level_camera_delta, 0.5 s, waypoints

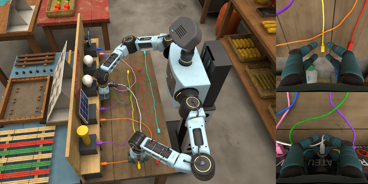R -219 1181 877, 0 100 0, 12 0 -99, 12, tips 18 -15 130, 19 13 130, -19 16 131, -19 -16 131. L -3 1161 450, 0 100 0, 99 0 12, 21, tips 19 19 131, 19 -19 131, -19 -19 131, -19 19 131. Base. Camera 1229, 0 79 62, 100 0 0

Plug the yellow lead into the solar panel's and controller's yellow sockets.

R533449530500541500510t500498500i500507500m500503501r500497500 L500500500500500500501t500500500i500500500m500500500r500500500 B500500500
